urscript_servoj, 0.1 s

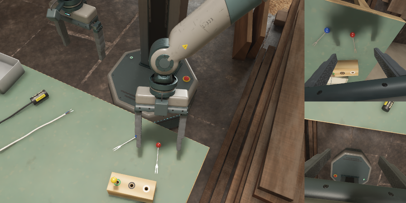R joints 94 15 -86 106 -85 94 -89, 522 15 134, 0 0 -100, 0 -100 0, 128. L joints -55 141 30 105 79 -45 -91, 688 368 73, 39 15 -91, -38 92 -1, 100. Torso joints 672. Camera 992 500 772, -50 -25 -83, -45 89 0
servoj([1.6464, 0.2699, -1.5057, 1.8523, -1.4793, 1.6331, -1.5538]) # right
rq_move(0) # right
servoj([-0.9578, 2.4679, 0.5259, 1.8408, 1.3819, -0.7914, -1.5837]) # left
rq_move(56) # left
set_torso([0.672])

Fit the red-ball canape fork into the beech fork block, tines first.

servoj([-0.9785, 2.4731, 0.5215, 1.8421, 1.3489, -0.7797, -1.5614]) # left
rq_move(134) # left
